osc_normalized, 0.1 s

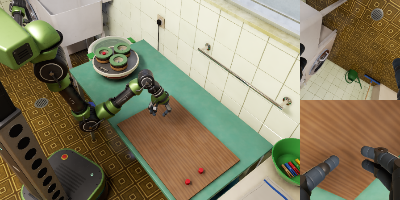R 397 -525 938, 0 1 -100, -29 96 1, 32, tips 0 -25 145, 12 24 147, -12 25 147. L 532 685 953, 33 34 -88, -94 6 -33, 126, tips 0 75 145, 12 -74 147, -12 -74 147. Base. Camera -372 -949 1981, 58 36 -73, 53 -85 0

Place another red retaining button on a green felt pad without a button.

[-0.057, -0.138, -0.024, -0.010, 0.004, -0.072, 0.49, 0.000, 0.000, 0.000, 0.000, 0.000, 0.000, 0.000, 0.000, 0.000, 0.000, -0.002, 0.001, 0.000, 0.000, 0.000, -1.00, 0.000, 0.000, 0.000, 0.000, 0.000, 0.000, 0.000, 0.000, 0.000, 0.000, 0.000, 0.000]
